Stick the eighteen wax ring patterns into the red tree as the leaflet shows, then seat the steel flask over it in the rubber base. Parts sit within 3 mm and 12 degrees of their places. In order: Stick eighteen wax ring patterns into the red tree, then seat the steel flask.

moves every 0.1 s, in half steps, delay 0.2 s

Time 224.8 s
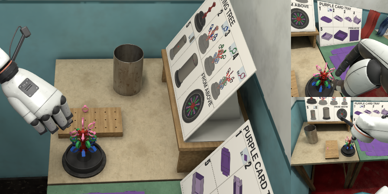C543 R455737477526595520579491439001t521550677i523583678m509562605r486557593l470555585e339653411

R512476533490464498500
R512478533491464496500
R512478533491464496500
R511482531491464496500
R509486530491464496500
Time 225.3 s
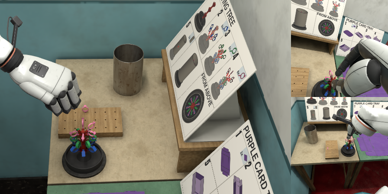C543 R458731487522596517594484471001t521550677i523583678m509562605r486557593l470555585e339653411

R508488527491464496500
R508492527491464496500
R508496527491464496500
R506498527492464494500
R505502524492464494500
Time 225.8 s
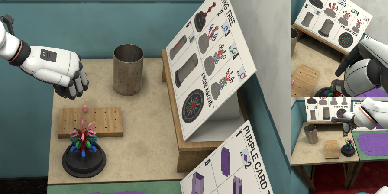C543 R460728495519597513598480507001t521550677i523583678m509562605r486557593l470555585e339653413

R505504524491464496500
R505508524493466497500
R504512526493464497500
R503516523491466496500
R502520525491464496500
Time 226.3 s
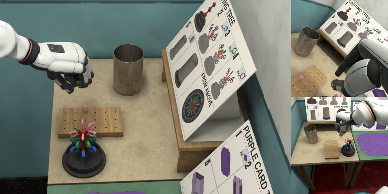C543 R462729502519598509589479541001t521550677i523583678m509562605r486557593l470555585e341652417

R502524527491464496500
R502528527492464494500
R501532529492464494500
R500534530492466494500
R502538531492466494500
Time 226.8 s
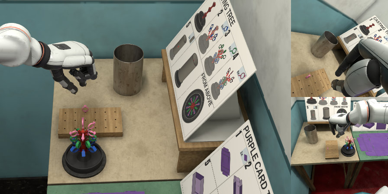C543 R463735509522598505568481571001t521550677i523583678m509562605r486557593l470555585e347650422

R501542529492464494500
R500544530492464492500
R501544529494464493500
R500546526494464493500
R499546523494464493500
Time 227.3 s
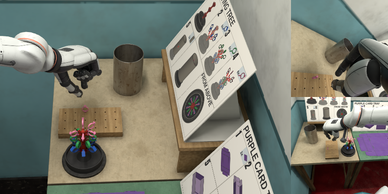C543 R464746518527596503539486591001t521550677i523583678m509562605r486557593l470555585e357650429

R500546522497464492500
R500544520497466492500
R500540515499468493500
R498538510501472494500
R498530504502484496500
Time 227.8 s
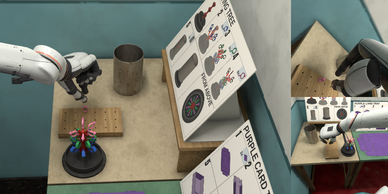C543 R464758524534594507505490599001t521550677i523583678m509562605r486557593l470555585e368651436

R498524499500494500500
R499512497
hold
hold
hold
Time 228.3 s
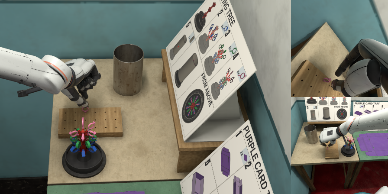C543 R465765526535593511494491599001t521550677i523583678m509562605r486557593l470555585e374653439

R502512496
R503526493
R502532494
R499528497
R498522499
R498514499
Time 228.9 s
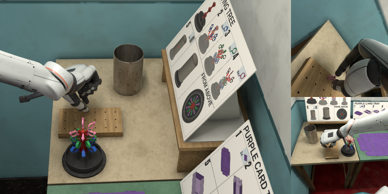C543 R465770525535593511495491599001t521550677i523583678m509562605r486557593l470555585e377653441

R499506497
hold
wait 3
Rt500503500i500498500
Rt500506500i500495500
hold
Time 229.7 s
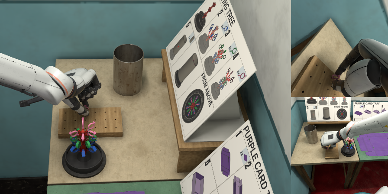C543 R465773525535593511494491599001t521550677i523583678m509562605r486557593l470555585e378654442

Rt500505500i500495500
R500496500t500505500i500495500
R500492500t500502499i500498499
R499486497t501506498i501494498m500500498r500501498l500501498
R499476497t501508498i501493498m500499495r500500496l501500496
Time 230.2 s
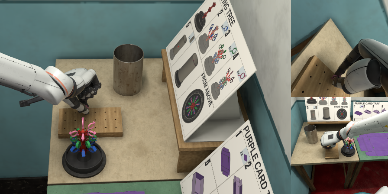C543 R465773525535593511495491599000t521557677i523577679m509562605r486557593l470555585e378654442

R501466498t501505499i501496499r500500496l501501496
R498456499m500500495r500500496l501501496
R498448499500502500500t500503499m500500496r500501496l500501497
R498446499500516504500i500496499m500501496
R497450501502530510500t500504499r499501498l500501498
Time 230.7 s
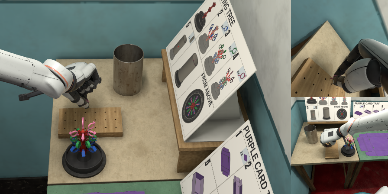C543 R465766525535593511495490599000t522560677i524575678m509561600r486557589l470556580e375653439

R497452501504536510500i500495498m500501498r499502498
R496456498504536510500t501505498i501494498m500501498r499501498l500501498
R496460494504536510500t501506498i501494498m500501497r500501497l500501498
R497464492504538510500t501507498i501493498m500501496r500501497l500501497
R497468488507538509500m500500496r500501497
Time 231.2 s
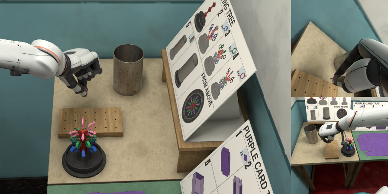C543 R464753525529595505520489597000t521559677i523574678m509563595r486559585l470558577e366651435

R498472484507536509500m500500497r500501497l500501498
R499474482507536509500r500502498
R500478480507536509500
R499484478509536508500
R499488478509538508500
